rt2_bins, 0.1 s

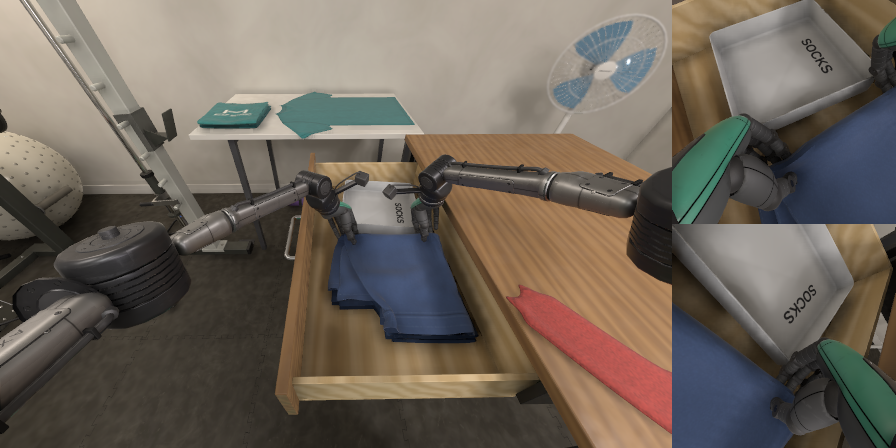R 664 -243 740, -34 -21 -92, 94 -4 -33, 13, tips 15 35 123, 21 63 125, 4 62 125, -12 59 121, -27 61 110. L 653 -49 737, -35 -35 -87, -94 15 32, 9, tips 16 -37 122, 21 -61 125, 4 -61 125, -13 -58 121, -28 -60 109. Base. Head 0 29. Camera 193 0 1208, 74 0 -67, 0 -100 0

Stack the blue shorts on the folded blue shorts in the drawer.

0 128 128 128 128 128 128 214 128 127 128 128 128 128 128 128 128 128 128 128 128 128 128 128 128 128 128 128 128 225 128 128 128 128 128 128 128 128 128 128 128 128 128 129 128 128 128 128 128 128
